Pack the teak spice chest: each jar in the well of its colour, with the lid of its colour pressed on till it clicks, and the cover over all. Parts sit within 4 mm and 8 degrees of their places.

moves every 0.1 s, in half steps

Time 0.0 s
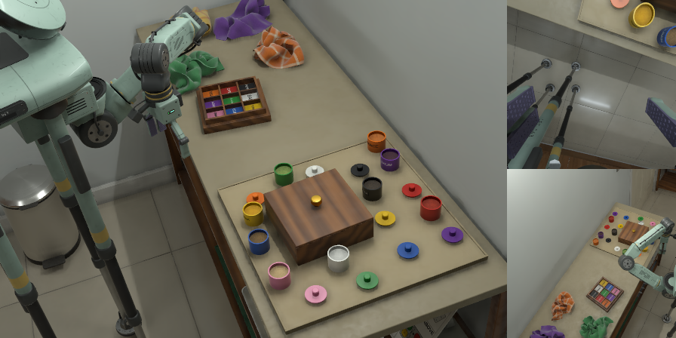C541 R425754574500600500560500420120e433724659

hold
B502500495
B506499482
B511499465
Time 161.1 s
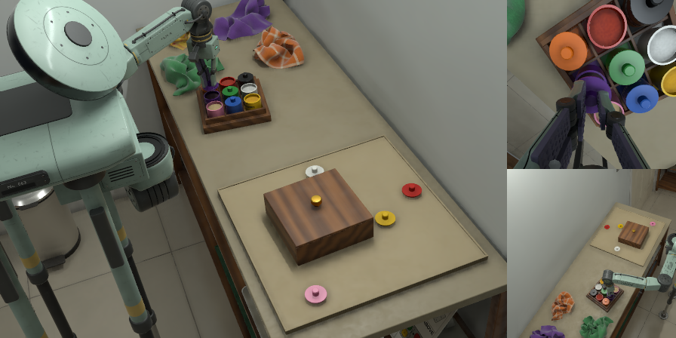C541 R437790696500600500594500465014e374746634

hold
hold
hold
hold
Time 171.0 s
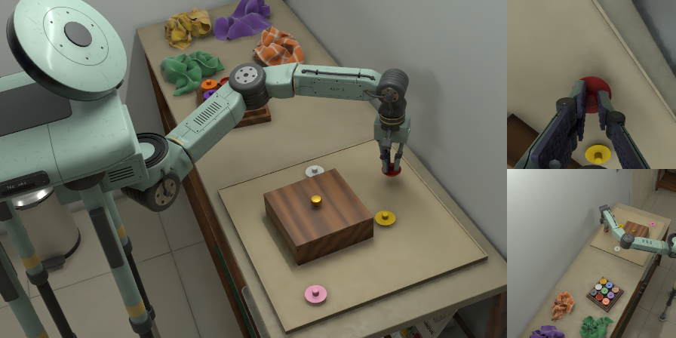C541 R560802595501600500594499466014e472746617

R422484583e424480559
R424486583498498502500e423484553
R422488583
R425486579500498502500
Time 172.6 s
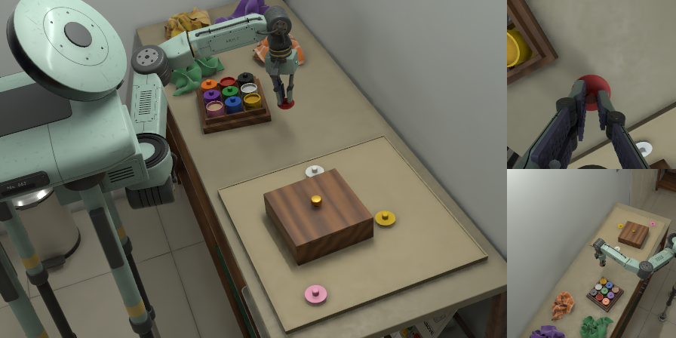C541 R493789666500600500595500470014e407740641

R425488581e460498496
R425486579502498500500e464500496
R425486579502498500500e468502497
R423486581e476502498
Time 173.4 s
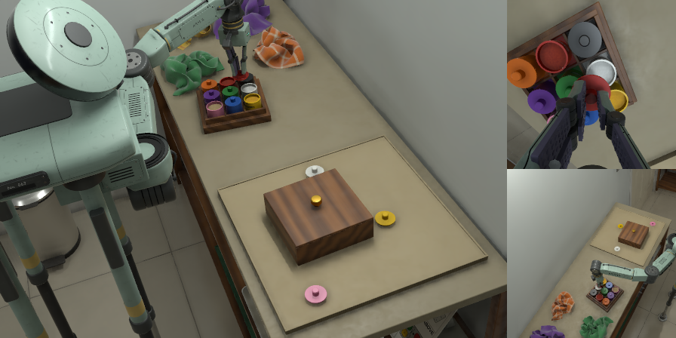C541 R459784702500600499596500472014e396741640

R432512572e509510507
R449526555502498502500
R480532525
R497526508502500500500
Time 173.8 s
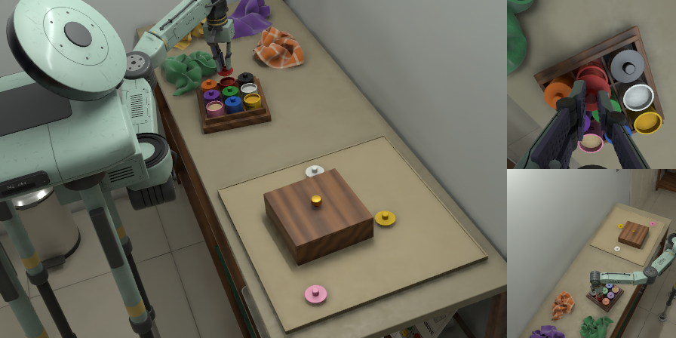C541 R449789713500600500596500473014e397744641

hold
R500504500
hold
hold
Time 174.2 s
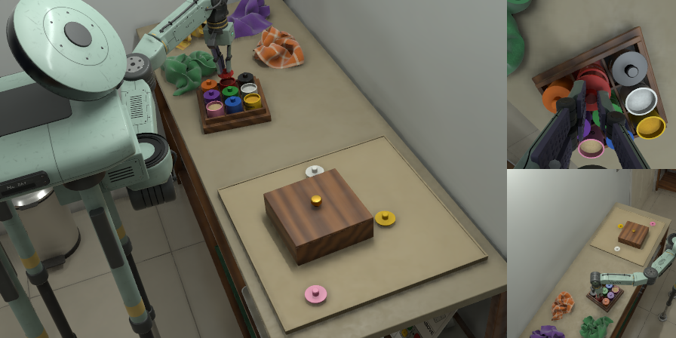C541 R448790713500600500596500473014e397745641

hold
R502512500
R504524499
R502526500
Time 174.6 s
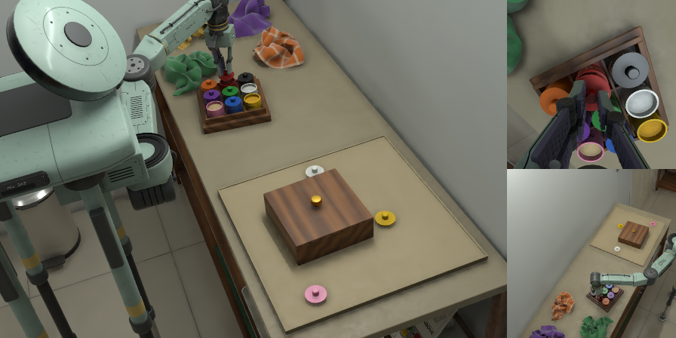C541 R449793713500600500596500473014e396747641

R500522500
R500520500
R500520500
R500520500
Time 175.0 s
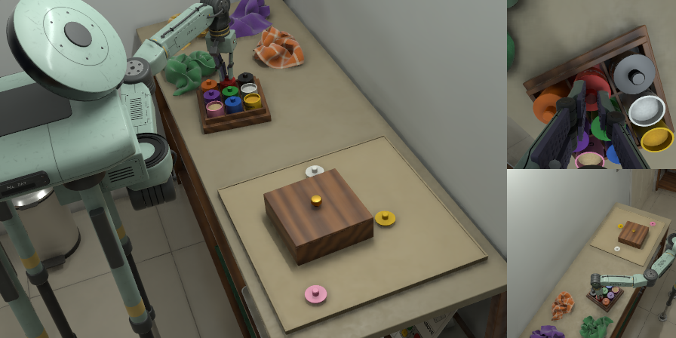C541 R449797713500600500596500473014e395749642

R500524500
R500528500
hold
R500514500
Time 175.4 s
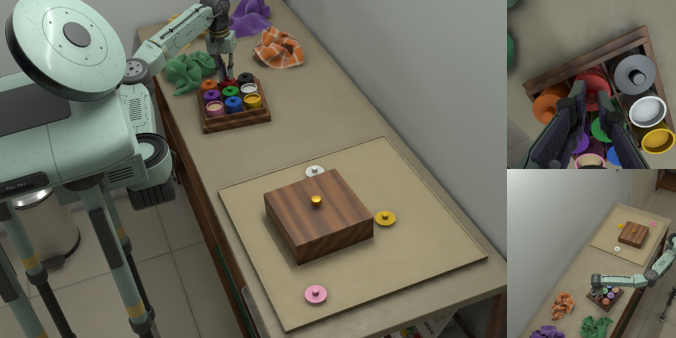C541 R449798713500600501596500473014e395750642

R500500500e504494501
R500498500e502490498
hold
hold
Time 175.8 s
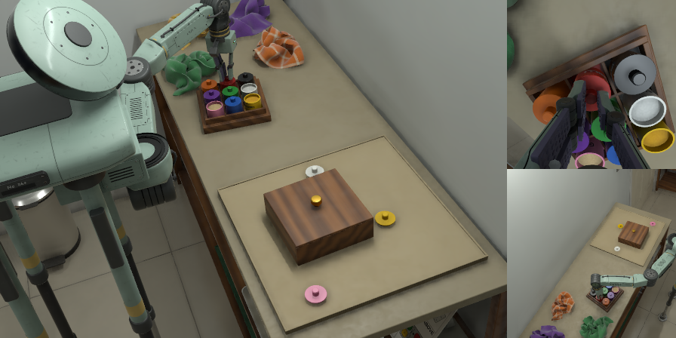C541 R449797713500600500596500473014e395748642

hold
R500498500500500500517
hold
hold
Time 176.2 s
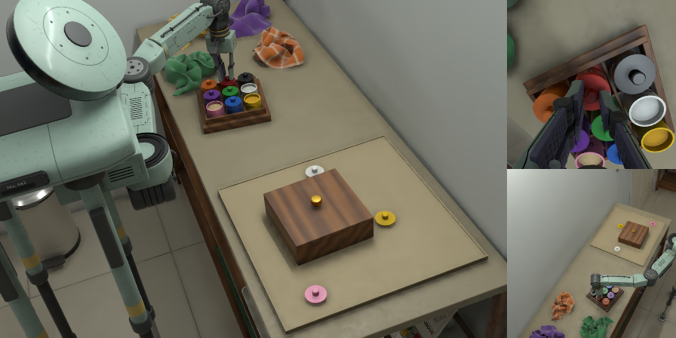C541 R449797713500600500596500473023e395748642

hold
hold
hold
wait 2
R503484492500500500503
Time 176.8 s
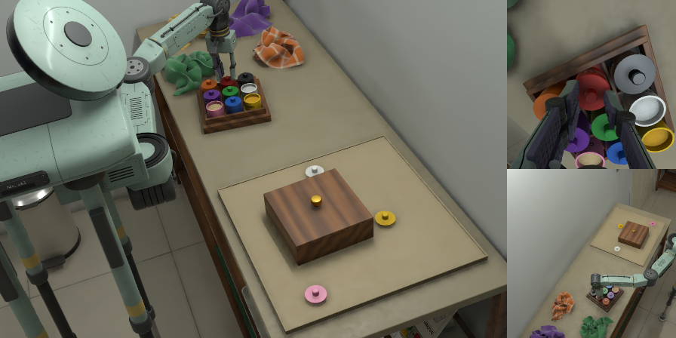C541 R449797713500600500596500473031e395748642

R505470479
R515466446
R521474414e450478482
R526484399e448478480
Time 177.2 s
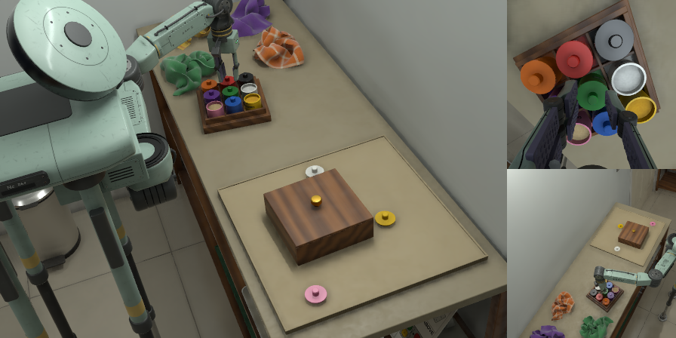C541 R453791699500600501596501473034e389744639

R527494391e454486483
R529498389e462488484
R529500391e472488485
R529502391e479490489
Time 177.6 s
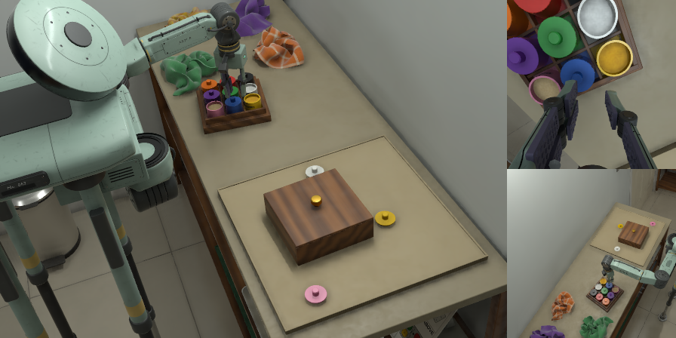C541 R459790675500600501596501473034e380741635

R529502389e483488489
R529500391e491488493
R527502393e497486493
R529502389e503482494
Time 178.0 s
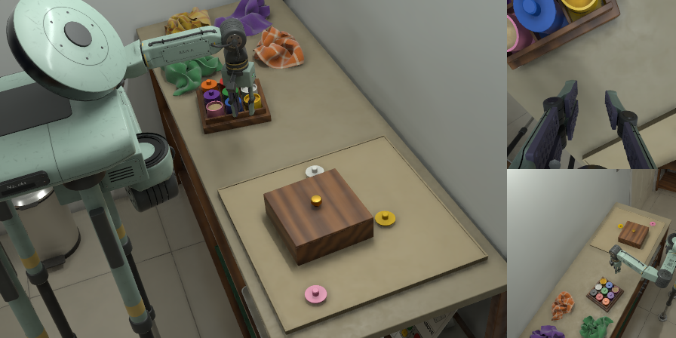C541 R465790652500600501596501473034e377738633

R529502391e510484498
R529500389e518490503
R529502391e528514516
R529502393e535514520
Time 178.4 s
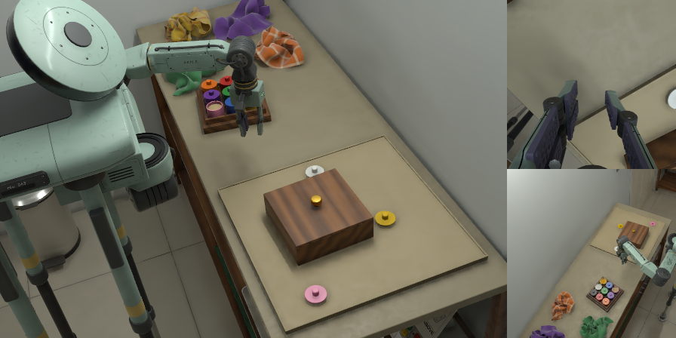C541 R471791628500600501596501473034e381736634

R529502393e543494513
R529500389e553486510
R529500389e566506518
R529502389e576506518
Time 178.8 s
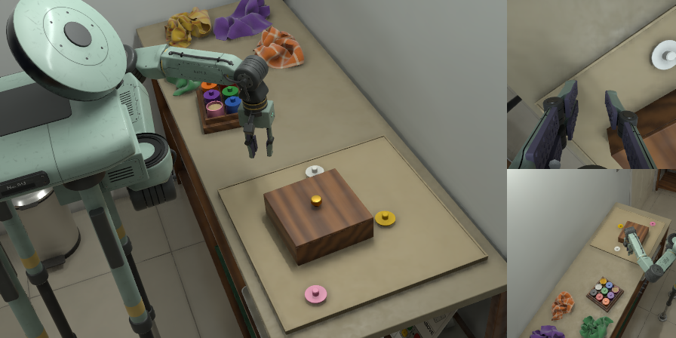C541 R477791603500600501596501473034e392735637

R529502393e585506515
R529500393e595506513
R531500393e601498504
R529502389e614504498
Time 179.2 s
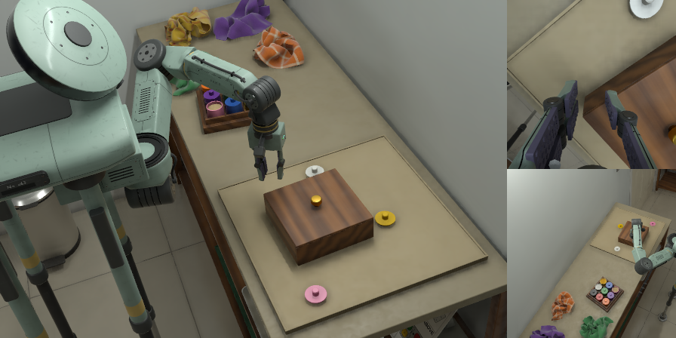C541 R484791580500600501596501473034e413735639

R529502391e615498488
R529502391e621500476
R529500393e620504468
R529500393e616498455
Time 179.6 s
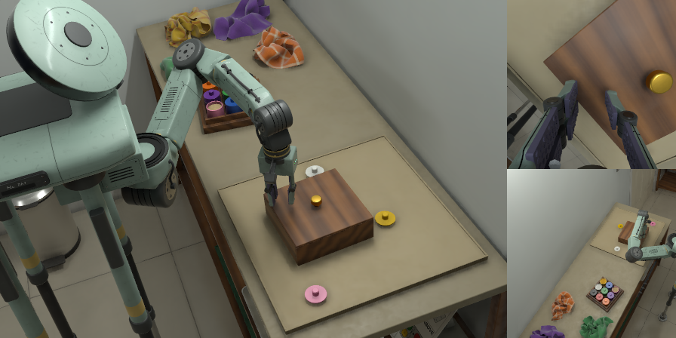C541 R490791556500600501596501473034e439735634

R529500391e619508448
R529502393e611506438
R529502391
R529500393
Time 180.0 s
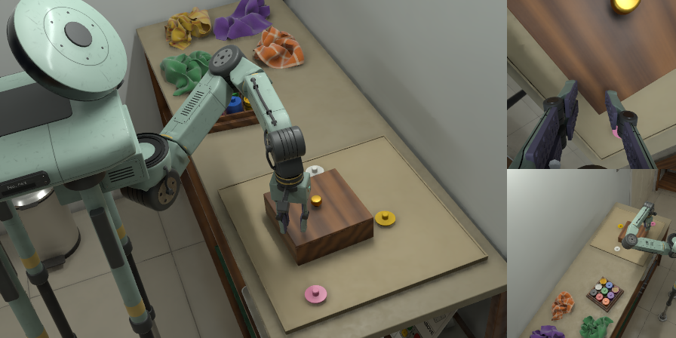C541 R496792532499600501596501473034e464734619

R529502393e586500416
R529506391e587520412
R528514397
R527530405
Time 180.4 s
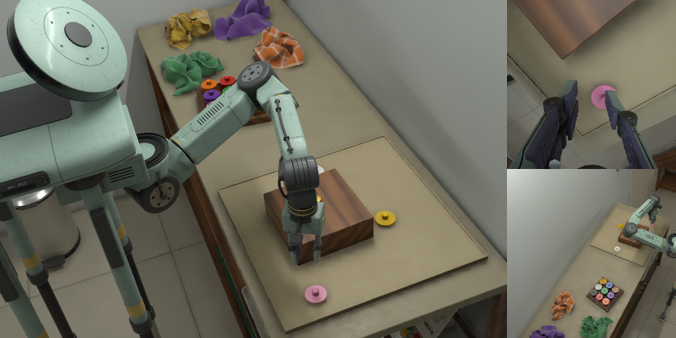C541 R502794509499600501596501473034e482735599

R523544421
R513546455
R506538487
R502520500
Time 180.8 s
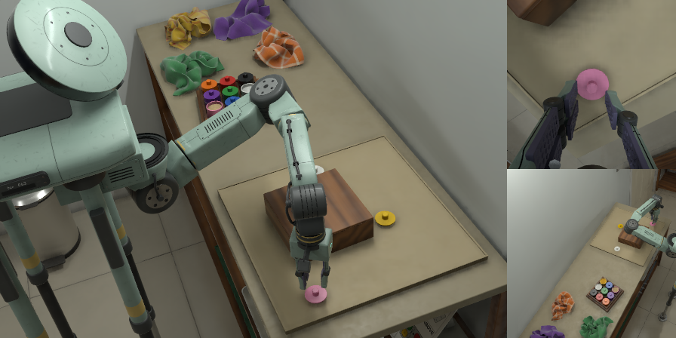C541 R504803500500600500596501473034e489739589

hold
hold
R502512502
R502526502
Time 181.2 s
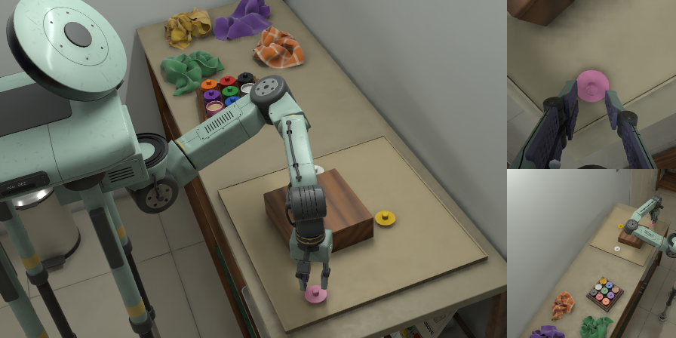C541 R504805501500600500596500473034e489740590

R500534500
R500534500e504510499
R500524500e502506500
R500514500e502506500
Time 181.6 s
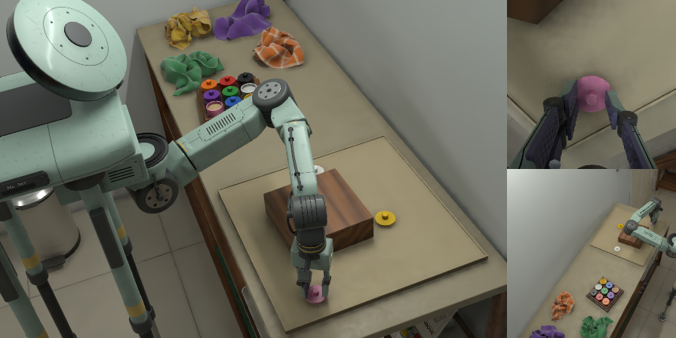C541 R504811501500600500596500473034e490743590

Re500500500
R500502500
hold
hold
R500500500500500500467
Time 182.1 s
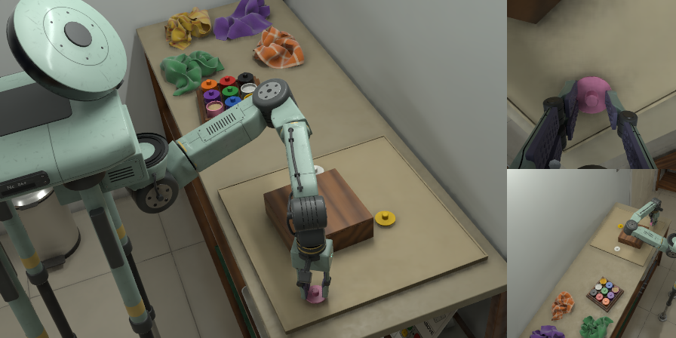C541 R504811501500600500596500473034e490743590

hold
hold
hold
hold
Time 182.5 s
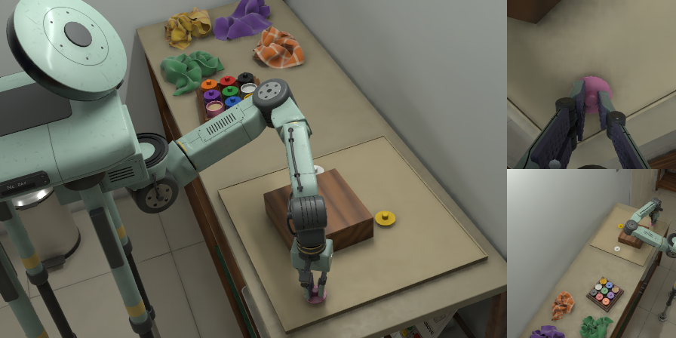C541 R504811501500600500596500473014e490743590

hold
hold
hold
R500490500
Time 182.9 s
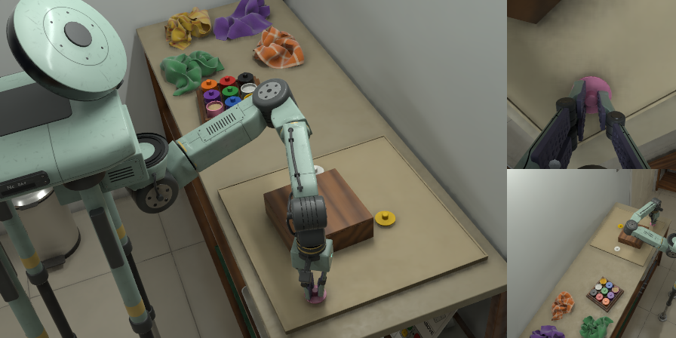C541 R504811501500600500596500473014e490743590

R500472500
R499446504
R496420512
R489414533
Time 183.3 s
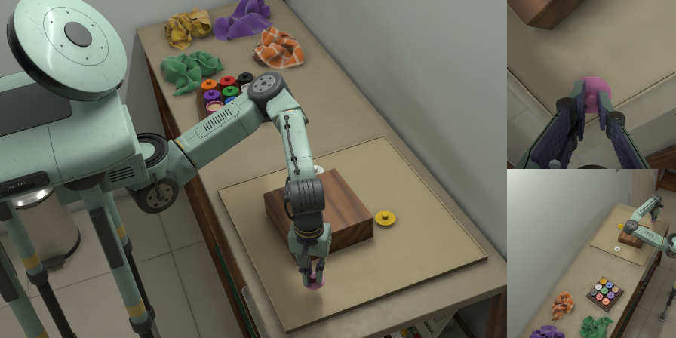C541 R504798503500600500596500473014e488738591

R478430563e457470558
R468456588e443482580
R464476600e437498589
R462488603e431510590
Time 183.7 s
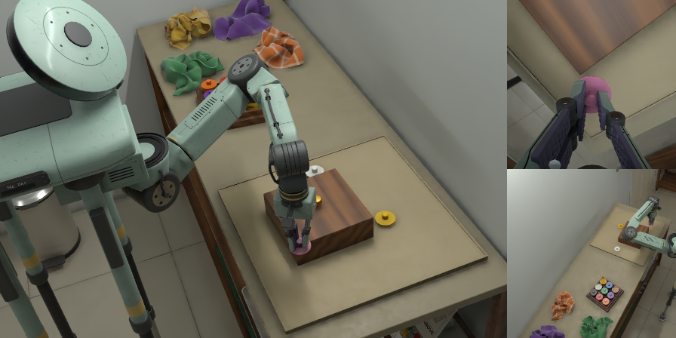C541 R497789522501600499596499473014e477735607

R461494605e425518590
R461498605e420524583
R463498606e413526579
R464498604
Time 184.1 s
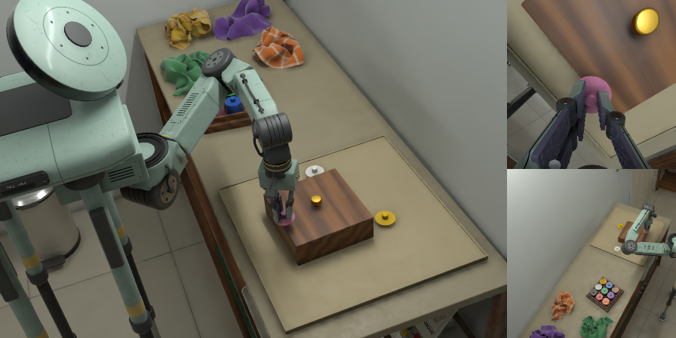C541 R489788545501600499596499473014e459740626

R462496603e391514564
R462496603e376500554
R462496603e376510545
R461498605e367508534
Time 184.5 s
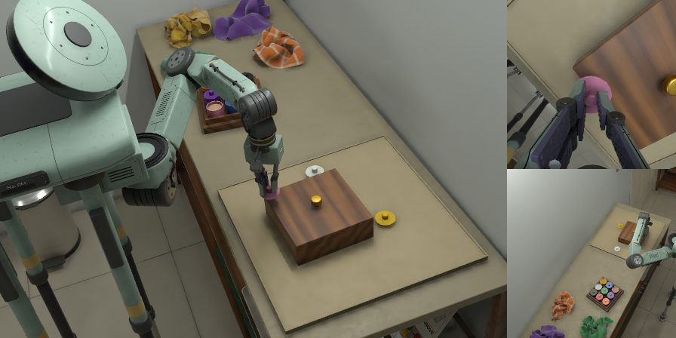C541 R480787567501600499596499473014e433743639

R464498604e369506522
R462496603e369502510
R462496603e367490495
R464496604e379492487
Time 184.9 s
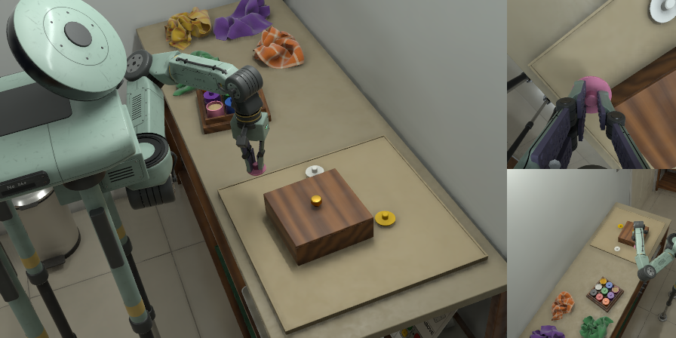C541 R472786590500600499596500473014e403743641

R464496604e390494479
R464496602e403496475
R461496605e410494470
R463494606e424490468
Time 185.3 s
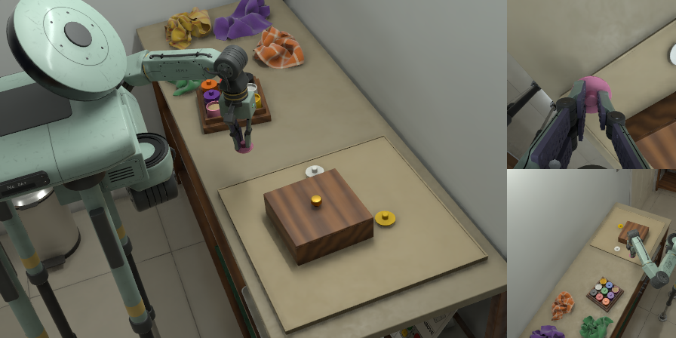C541 R465785610500600499596500473014e381743636

R464496604e440496472
R464496604e448484470
R463496606e457490475
R463496606e472506485
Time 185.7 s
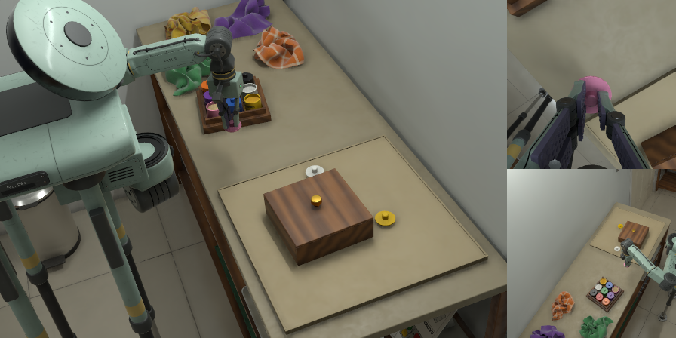C541 R456784636500600499596500473014e369741630

R464496604e481508491
R464496602e486484486
R466496602e492480489
R466498604e500496498
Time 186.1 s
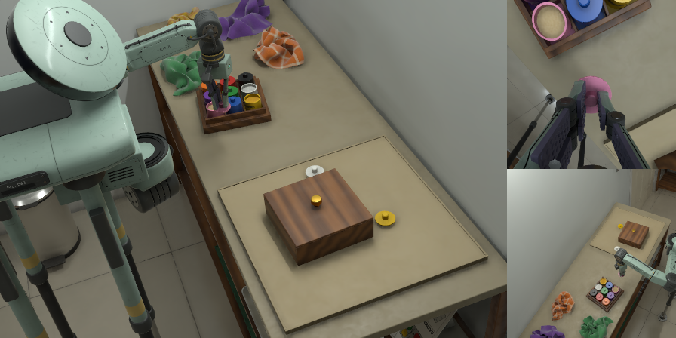C541 R448783658500600499596500473014e365740628

R463502606e505510507
R466510600e510514512
R470522590e512520514
R477532567e510520512
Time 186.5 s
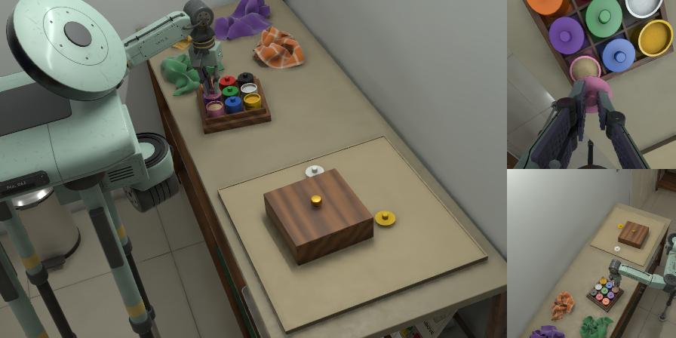C541 R440786679500600499596500473014e367744630

R490536535
R501526508
R502512500
hold
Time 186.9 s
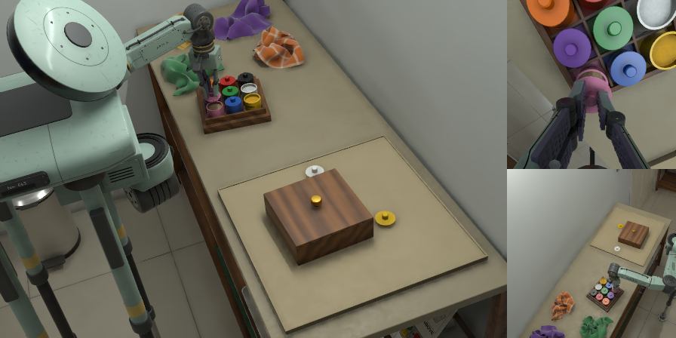C541 R439790681500600500596500473014e367746630

hold
R502516500
R502532500
R502534500
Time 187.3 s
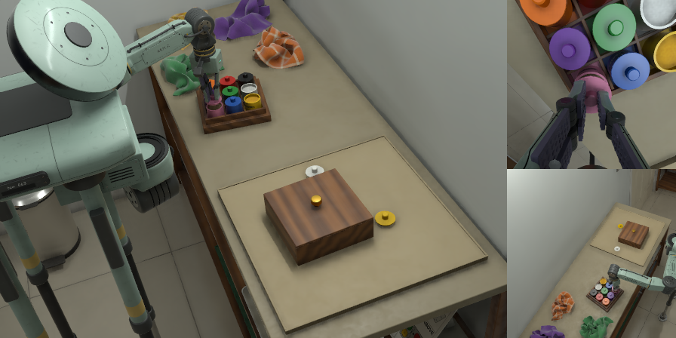C541 R440795681500600500596500473014e366748631

R500530500
R500524498
R500522498e496504499
R500520500
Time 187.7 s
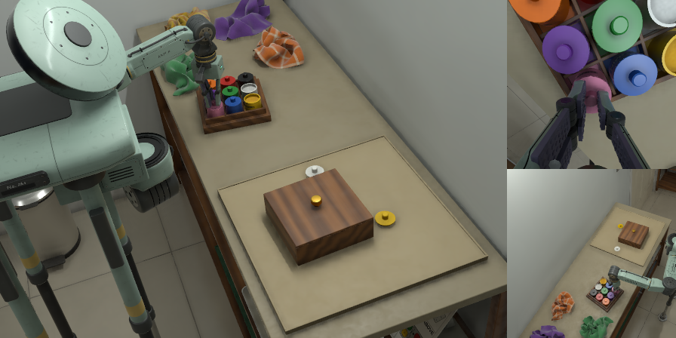C541 R440799681500600500596500473014e366751631

R500524502
R500528502
hold
R500516500
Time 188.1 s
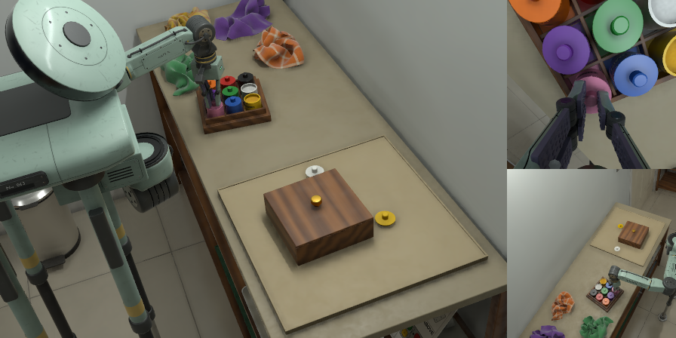C541 R440799681500600501596500473014e365751631

R500502500
R500500500
hold
hold
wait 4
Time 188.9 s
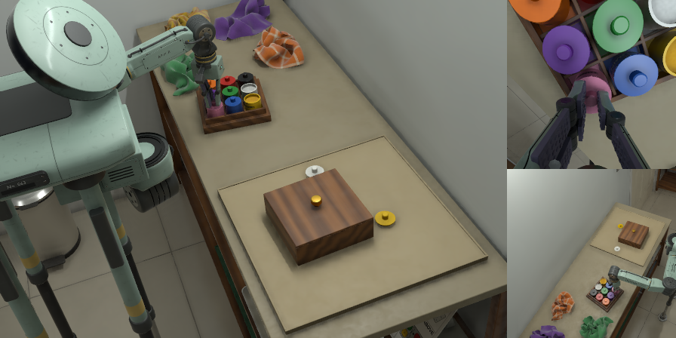C541 R440799681500600500596500473014e365751631

R500502500500500500517
hold
hold
hold
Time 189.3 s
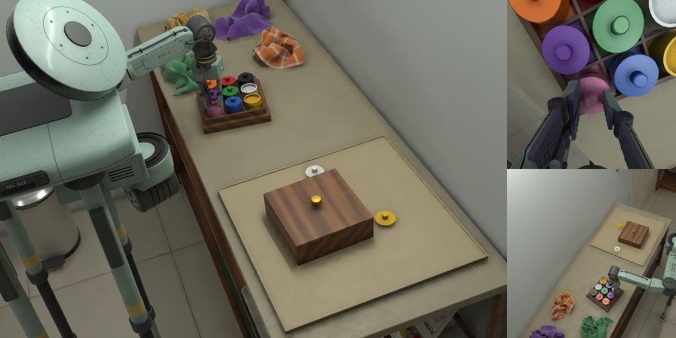C541 R440799681500600500596500473031e365751631

hold
hold
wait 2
R500480500500500500503
R505460497
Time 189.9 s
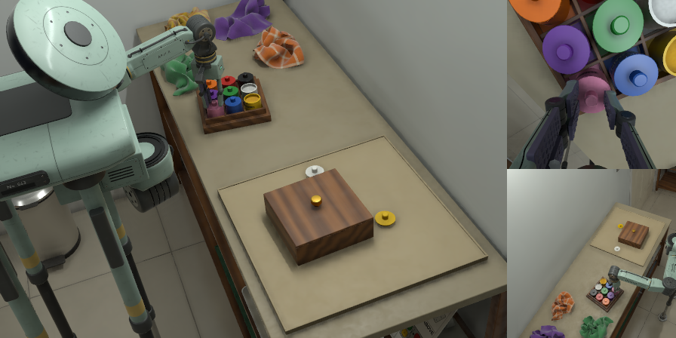C541 R440798681500600500596500473032e366751631

R522444475e512464498
R544442452
R561456435
R571474424e531476509
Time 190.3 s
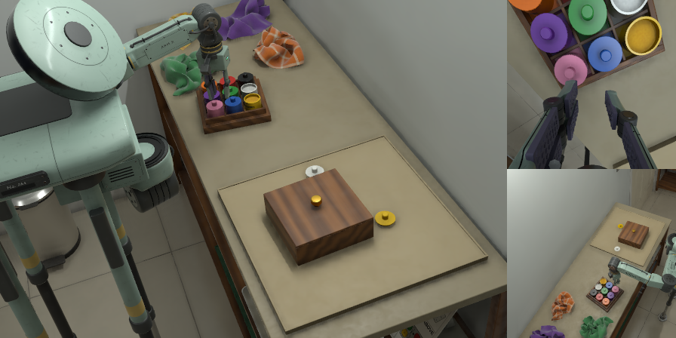C541 R448786672500600501596500473034e369744631

R573490420e535476510
R574496416
R573500418498500500500
R575502419e550486516
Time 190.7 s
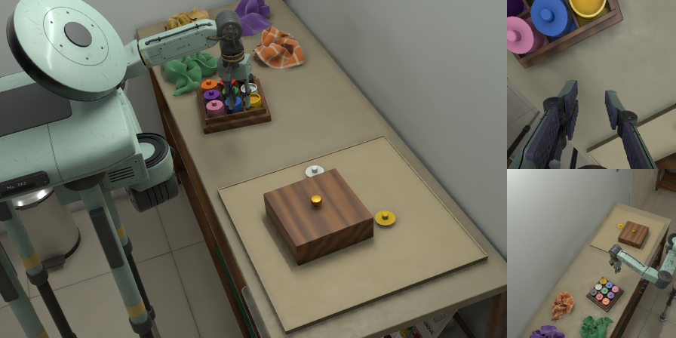C541 R464785654499600501596501473034e378740634

R575500419e554482515
R573500418e561482514
R573500420e565484512
R575500419e571482509
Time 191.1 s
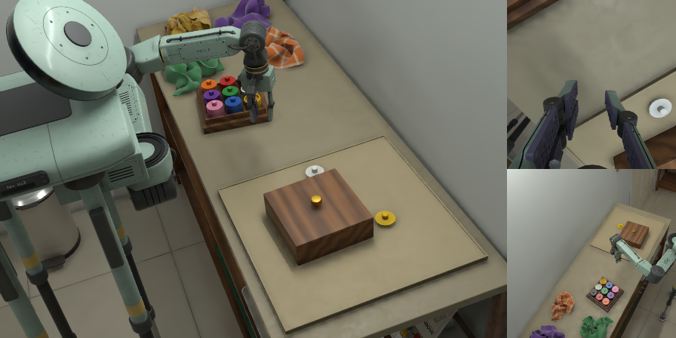C541 R480785636499600500596501473034e391735637

R575500419e576482506
R571502420e581504511
R573500418e589518514
R575500419
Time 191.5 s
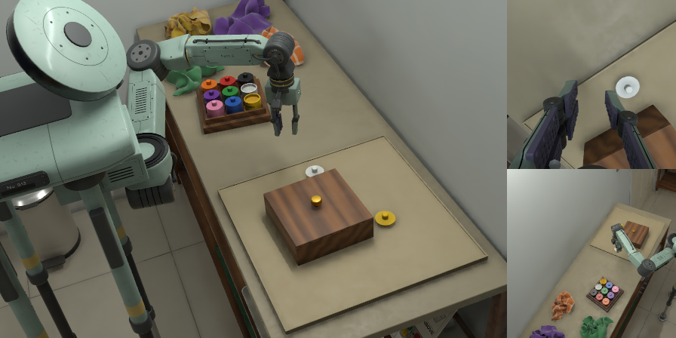C541 R497785618499600500596501473034e410735639

R573500420
R573500418
R575500419
R573500422e596512479
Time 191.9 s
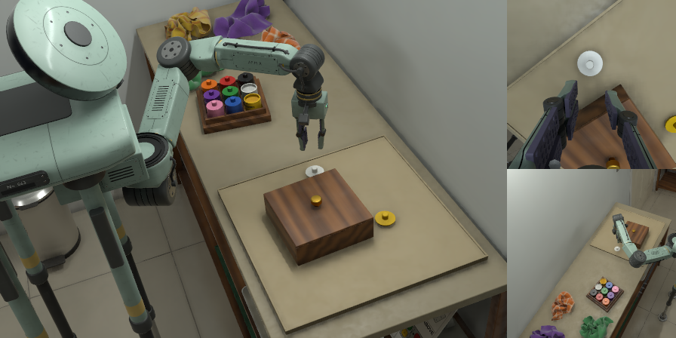C541 R511785602499600500596501473034e431734636

R573500418e599518473
R575500419e595506464
R575500419e590496455
R573500418e587496449
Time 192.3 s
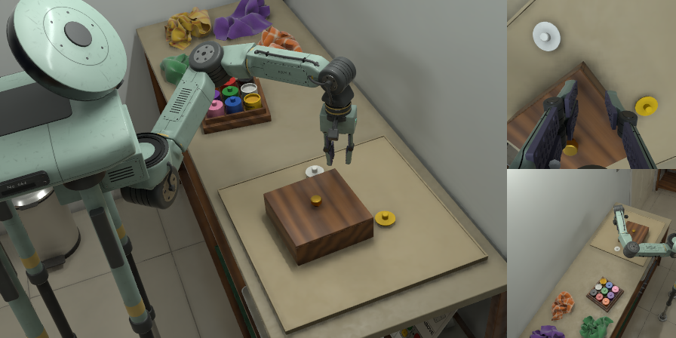C541 R529785583499600500596501473034e453735628

R573504418e584502444
R573508420e583504438
R573518424e577510437
R568534428e568518440
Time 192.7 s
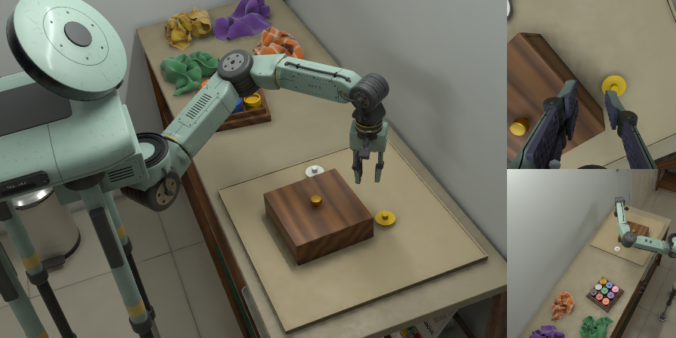C541 R545787565499600500596501473034e471736614

R548560449e546528463
R526576474
R512566490
R502544498
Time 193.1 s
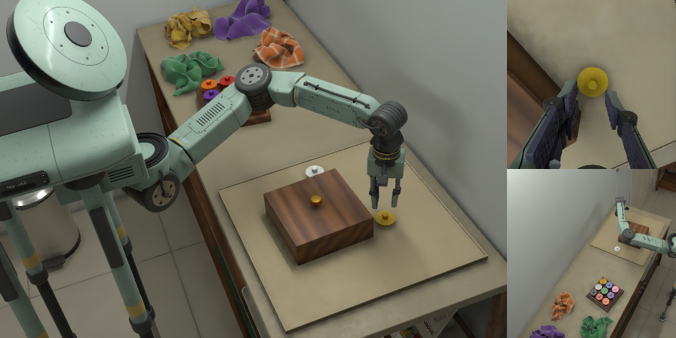C541 R552799557499600500596501473034e479743609

R500522502
hold
hold
hold
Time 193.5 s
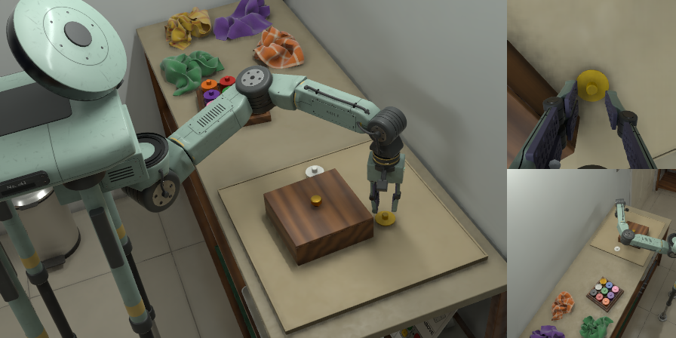C541 R553803557500600500596500473034e479745609

R500510500
R500522500
R500532500
R500534500
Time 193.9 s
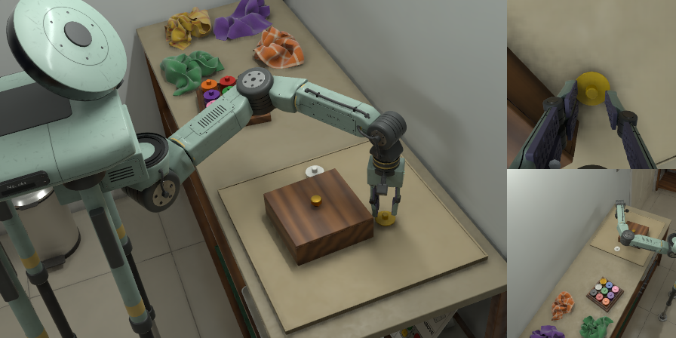C541 R553808557500600500596500473034e479747610

R500524500
R500514500e500500500
hold
hold
